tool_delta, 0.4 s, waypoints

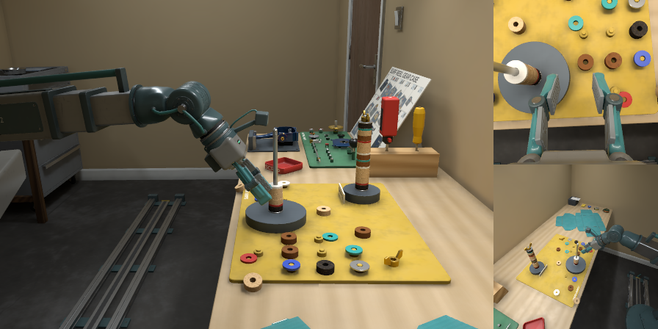R 25 315 811, 60 80 -4, -7 0 -100, 42. Base. Camera 424, -1 30 95, 100 3 0

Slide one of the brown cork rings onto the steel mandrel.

R505574561500499500500 B500500500
